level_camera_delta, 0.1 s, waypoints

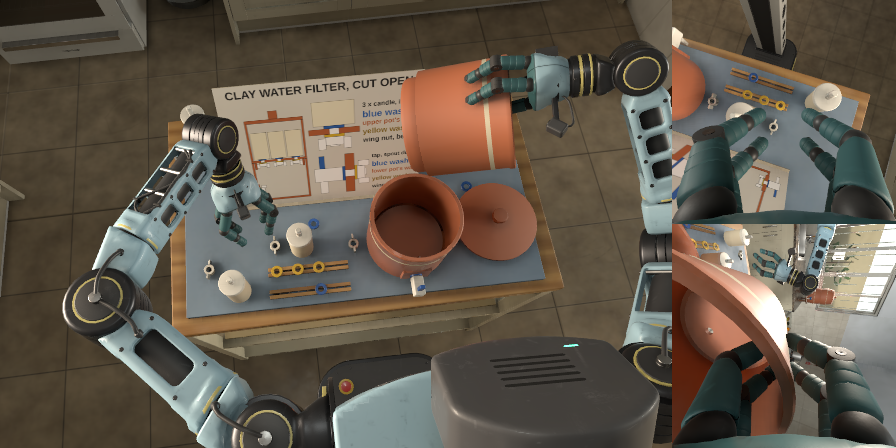R 212 676 447, -94 34 5, -34 -94 -3, 0, tips 18 -9 130, 19 8 129, -19 8 129, -19 -8 130. L -164 917 302, 18 89 -41, -91 0 -40, 36, tips 18 26 131, 19 -27 131, -19 -26 131, -19 26 131. Base. Camera 1941, 0 95 32, 100 0 0

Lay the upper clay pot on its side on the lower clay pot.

R482507454501498538500t501518490i499473481m499475484r499532477 L500500499499500500500i500500500m500500500r500501500 B500500500
